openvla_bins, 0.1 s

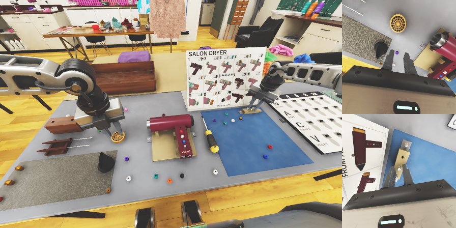R 439 -38 609, 0 68 73, 62 57 -54, 20. L -197 64 396, 0 68 73, 93 -28 25, 27. Base. Head -8 47. Camera 455, 0 -68 -73

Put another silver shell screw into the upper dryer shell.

128 128 128 128 128 128 0 128 128 128 128 128 128 62 128 128 128 128 128
